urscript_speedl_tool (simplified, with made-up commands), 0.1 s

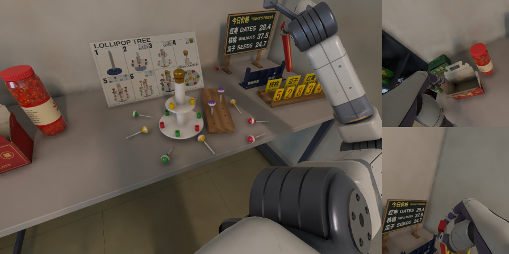R 296 148 629, 1 63 77, 54 -65 53, 4, tips 15 35 124, 15 63 125, 7 45 63, -10 43 56, -22 42 51. L -482 84 237, 0 100 0, 75 0 -66, 96, tips 15 12 123, 21 -106 124, 4 -106 125, -13 -107 122, -28 -104 102. Base. Head -48 42. Camera 477, 0 66 75, 100 0 0

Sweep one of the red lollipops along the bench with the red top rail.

right: speedl(in_tool([0.180, -0.074, 0.067, 0.13, 0.24, -0.24]), a=5)
right: rq_move(255)
right: set_thumb([0.000, 0.000, 0.000])
right: set_index([0.000, 0.000, 0.000])
right: set_middle([0.000, 0.000, 0.000])
right: set_ring([0.000, 0.000, 0.000])
right: set_little([0.000, 0.000, 0.000])
left: speedl(in_tool([0.000, 0.000, 0.000, 0.00, 0.00, 0.00]), a=5)
left: rq_move(0)
left: set_thumb([0.000, 0.000, 0.000])
left: set_index([0.000, 0.000, 0.000])
left: set_middle([0.000, 0.000, 0.000])
left: set_ring([0.000, 0.000, 0.000])
left: set_little([0.000, 0.000, 0.000])
set_base([0.000, 0.000, 0.00])
set_head([0.00, 0.00])
